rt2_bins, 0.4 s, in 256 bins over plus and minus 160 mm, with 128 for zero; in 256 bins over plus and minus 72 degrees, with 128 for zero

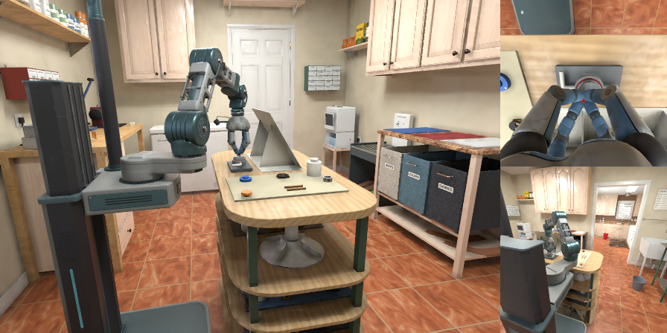R 443 309 91, 0 0 -100, 73 68 0, 6, tips 0 -12 157, 12 0 158, 0 13 158, -14 0 157. Base. Camera 216 -1033 356, 20 95 -25, 98 -21 -2

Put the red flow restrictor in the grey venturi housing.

0 128 128 119 128 128 127 255 128 128 128 128 128 128 128 128 128 128 128 128 128 128 128
